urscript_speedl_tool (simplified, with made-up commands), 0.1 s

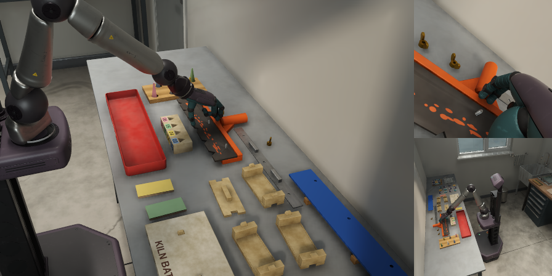R 0 688 1124, 9 100 3, 94 -9 34, 66, tips 15 6 125, 24 87 126, 6 88 125, -10 40 66, -21 39 59. Base. Camera 1578, 1 56 83, 100 -1 0

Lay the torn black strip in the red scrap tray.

speedl(in_tool([-0.002, -0.003, 0.023, -0.09, 0.01, -0.01]), a=5)
rq_move(78)
set_thumb([0.000, 0.000, 0.000])
set_index([0.000, 0.000, 0.000])
set_middle([0.000, 0.000, 0.000])
set_ring([0.000, 0.000, 0.000])
set_little([0.000, 0.000, 0.000])
set_base([0.000, 0.000, 0.00])
